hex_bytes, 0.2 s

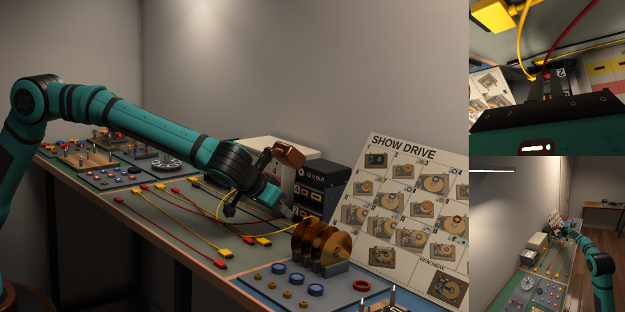R 142 519 1371, 63 66 42, -56 0 83, 13. Camera 576, 1 27 96, 100 -3 0

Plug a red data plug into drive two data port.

7BC80087E7BB7FA7E1FF5
